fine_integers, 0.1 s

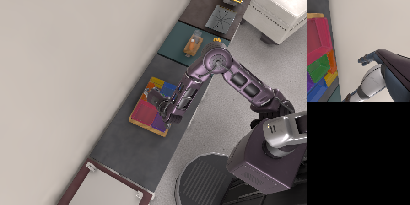R 509 -65 189, 19 -74 -64, 97 25 0, 81, tips 13 -10 103, 20 88 105, 5 90 105, -8 34 55, -18 33 50. Base. Camera 241 365 1143, 25 -37 -90, -83 -56 0
50905,-6518,18937,14554,18674,-6721,8060,1277,-1042,10317,2023,8750,10488,542,8957,10549,-792,3368,5512,-1781,3286,5022,0,0,0

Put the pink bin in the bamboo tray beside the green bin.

done
